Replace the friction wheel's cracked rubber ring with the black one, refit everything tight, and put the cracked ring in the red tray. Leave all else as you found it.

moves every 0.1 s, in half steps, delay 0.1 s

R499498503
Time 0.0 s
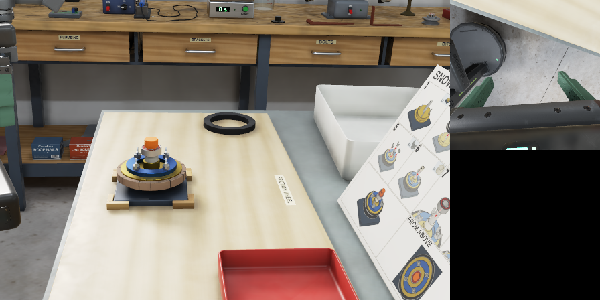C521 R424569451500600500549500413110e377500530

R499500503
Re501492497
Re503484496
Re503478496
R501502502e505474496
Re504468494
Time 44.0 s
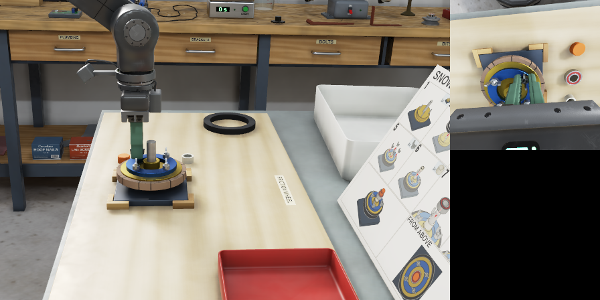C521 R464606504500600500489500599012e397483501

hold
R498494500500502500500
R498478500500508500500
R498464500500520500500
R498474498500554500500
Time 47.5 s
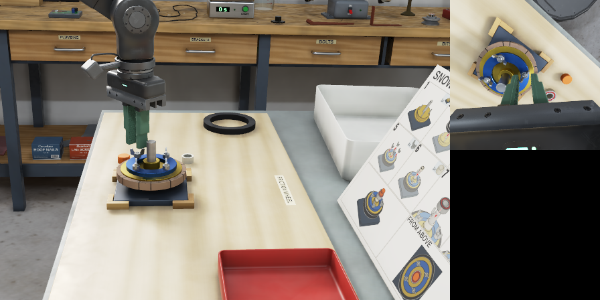C521 R464601504500600500434500575020e394482500

hold
hold
hold
R500514500
R500528500
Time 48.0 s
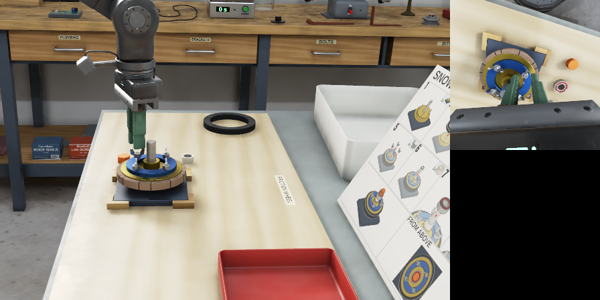C521 R464601504500600500455500589020e394482500

R500526500
R498514500
hold
hold
R498500498500502500480
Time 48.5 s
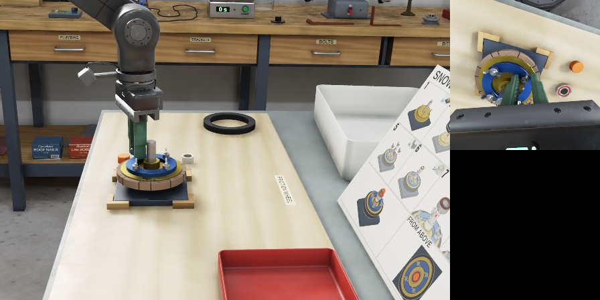C521 R465606504500600500455500589020e398484501

hold
hold
R498498500
hold
hold
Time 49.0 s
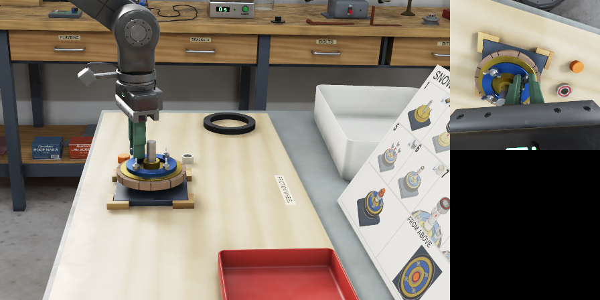C521 R465606504500600500456500590012e398484501

R498498500500492500500
R498498500500456498500
R498498500500416498500
R498498500500398500500
R498498500500396500500
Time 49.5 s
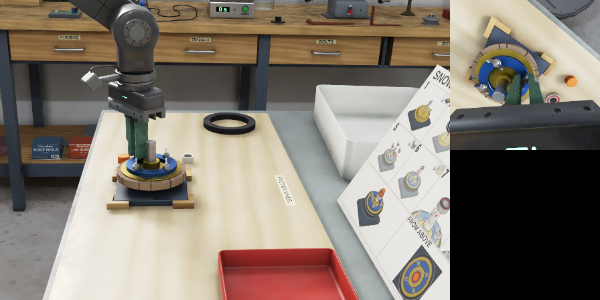C521 R465606504500600500423500563011e397483501

R498498500500396500500
R498498500500396500500
R498498500500396500500
R498498500500396500500
R498498500500396500500
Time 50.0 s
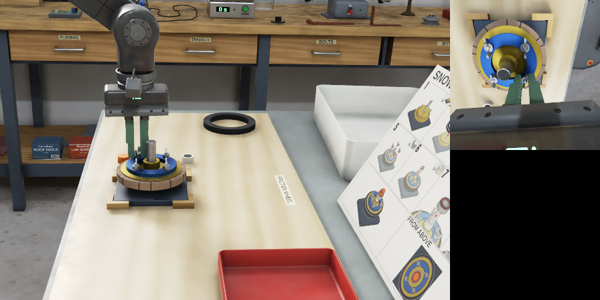C521 R465606504500600500404500471011e397484501

R498498500500394500500
R498498500500394500500
R498498500500396500500
R498498500500396500500
R498498500500396500500
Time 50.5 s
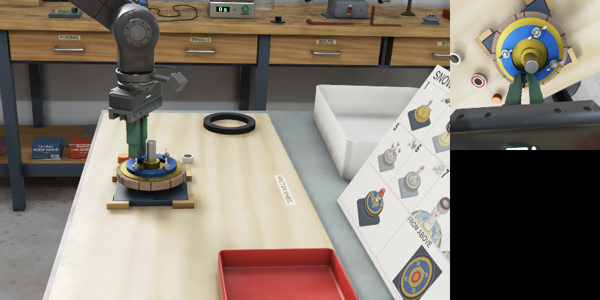C521 R465606504500600500463500407011e397484501

R498498500500396500500
R498498500500396500500
R498498500500394500500
R498498500500394500500
R498498500500396500500
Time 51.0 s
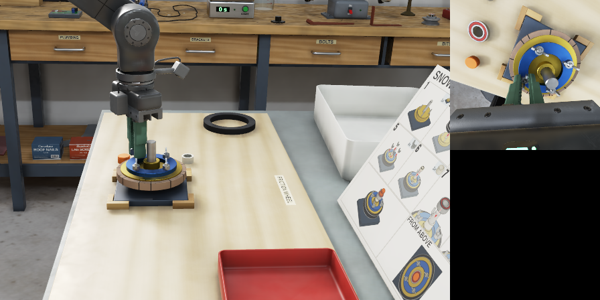C521 R465606504500600500565500424011e398484501

R498498500500396500500
R498498500500396500500
R498498500500396500500
R498498500500396500500
R498498500500394500500
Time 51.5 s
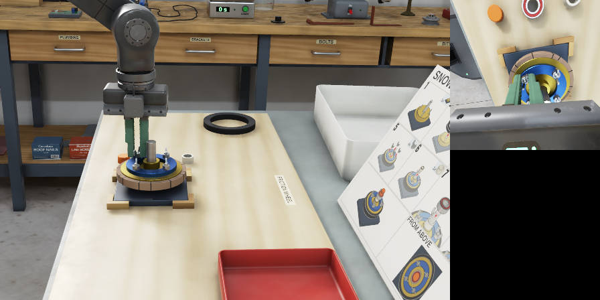C521 R465606504500600500599500512011e397483501

R498498500500394500500
R498498500500396500500
R498498500500396500500
R498498500500396500500
R498498500500396500500
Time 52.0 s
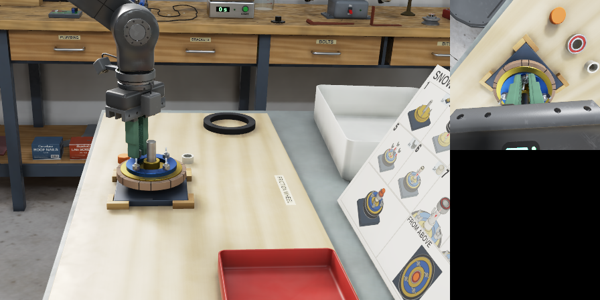C521 R465606504500600500544500590011e397483501

R498498500500402500510
R498498500500438500509
hold
hold
hold
